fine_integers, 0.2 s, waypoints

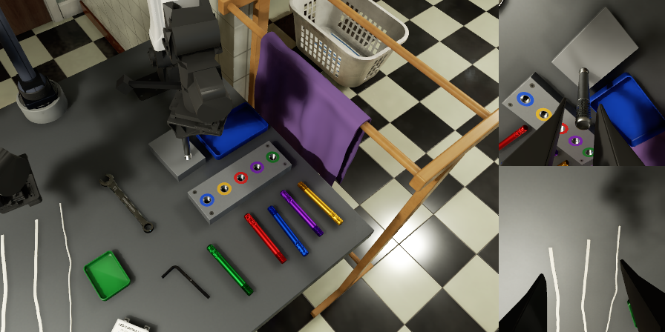R 266 -116 119, 0 -2 -100, 5 100 -2, 75. L 311 216 132, 2 0 -100, -69 72 -1, 32. Camera 789 43 799, -43 31 -85, 53 85 4
26608,-11625,11878,732,31366,-266,7500,31111,21602,13233,-11624,28982,-114,3178

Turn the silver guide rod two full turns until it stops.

26609,-11617,11879,702,31367,-257,7500,31237,21566,13340,-16012,26789,-190,2888
